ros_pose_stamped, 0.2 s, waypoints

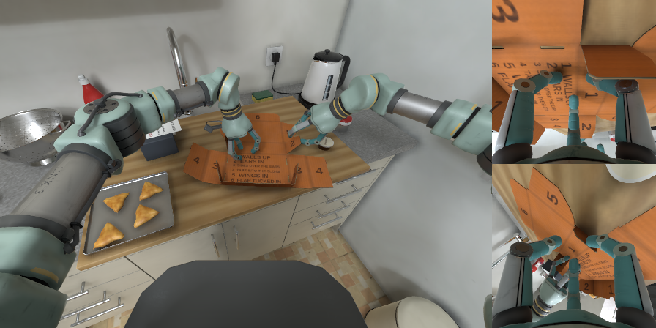R 637 -177 104, 33 51 -80, -94 14 -30, 44, tips 0 -30 147, 26 15 147, -26 15 147. L 607 5 52, -1 -22 -98, 89 45 -10, 43, tips 0 29 146, 25 -14 146, -26 -15 147. Base. Head 0 47. Camera 102 -2 526, 68 0 -73, 0 -100 0
right_pose: {position: {x: 0.6370, y: -0.1774, z: 0.1036}, orientation: {x: -0.651, y: 0.688, z: 0.077, w: 0.311}}
right_gripper: {position: 0.0443}
right_thumb: {thumb_x: 0.0000, thumb_y: -0.0302, thumb_z: 0.1467}
right_index: {index_x: 0.0260, index_y: 0.0155, index_z: 0.1468}
right_middle: {middle_x: -0.0261, middle_y: 0.0147, middle_z: 0.1467}
left_pose: {position: {x: 0.6069, y: 0.0047, z: 0.0519}, orientation: {x: 0.518, y: 0.849, z: -0.094, w: 0.054}}
left_gripper: {position: 0.0431}
left_thumb: {thumb_x: 0.0000, thumb_y: 0.0294, thumb_z: 0.1462}
left_index: {index_x: 0.0252, index_y: -0.0144, index_z: 0.1462}
left_middle: {middle_x: -0.0260, middle_y: -0.0153, middle_z: 0.1468}
base: {forward: 0.0000, left: 0.0000, turn_left: 0.000}
head: {pan: -0.001, tilt: 0.819}

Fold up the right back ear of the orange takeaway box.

right_pose: {position: {x: 0.6426, y: -0.1530, z: 0.1146}, orientation: {x: -0.632, y: 0.731, z: 0.050, w: 0.251}}
right_gripper: {position: 0.0441}
right_thumb: {thumb_x: 0.0000, thumb_y: -0.0305, thumb_z: 0.1470}
right_index: {index_x: 0.0255, index_y: 0.0155, index_z: 0.1465}
right_middle: {middle_x: -0.0265, middle_y: 0.0148, middle_z: 0.1468}
left_pose: {position: {x: 0.6071, y: 0.0053, z: 0.0395}, orientation: {x: 0.519, y: 0.848, z: -0.099, w: 0.052}}
left_gripper: {position: 0.0565}
left_thumb: {thumb_x: 0.0000, thumb_y: 0.0393, thumb_z: 0.1491}
left_index: {index_x: 0.0352, index_y: -0.0174, index_z: 0.1492}
left_middle: {middle_x: -0.0264, middle_y: -0.0153, middle_z: 0.1461}
base: {forward: 0.0000, left: -0.0001, turn_left: 0.000}
head: {pan: -0.003, tilt: 0.818}
